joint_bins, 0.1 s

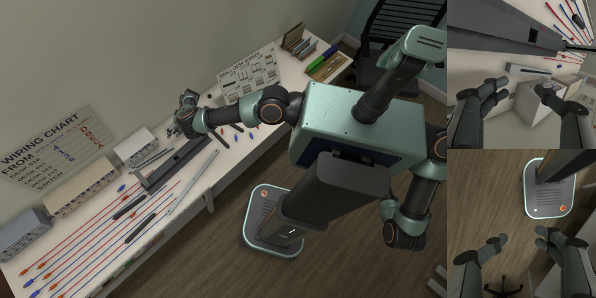R joints -49 9 120 9 -74 -85, 129 -256 34, -5 4 -100, 2 100 4, 45, tips 0 -31 145, 12 30 146, -12 30 146. L joints -24 58 71 38 -87 -31, 133 698 103, -57 33 -76, -72 25 65, 42, tips 0 30 145, 12 -29 147, -12 -29 147. Torso joints 828. Base. Camera -419 256 1271, 42 12 -90, 28 -96 0

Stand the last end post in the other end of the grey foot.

128 128 128 128 128 128 91 128 128 128 128 128 128 128 128 128 135 125 124 127 128 137 85 128 128 128 128 128 128 128 128 128 128 128 128 128
